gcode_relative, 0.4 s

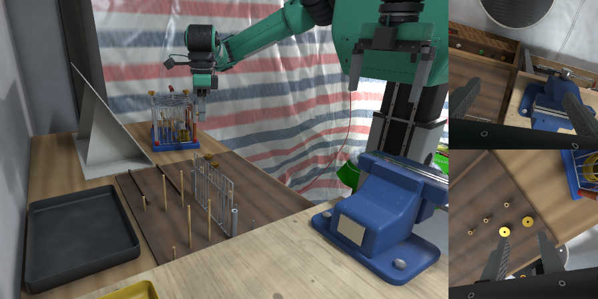R 478 -318 153, 0 1 -100, -53 -85 -1, 37. L 323 100 283, 0 0 -100, 0 100 0, 110. Base. Camera 911 373 387, -55 -74 -39, -81 59 2

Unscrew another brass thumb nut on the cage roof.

T1 G91 G1 X3.6 Y-86.6 Z37.8 A0.1 B0.1 C-34.8 S37.4
T2 G91 G1 X0.0 Y-0.3 Z0.0
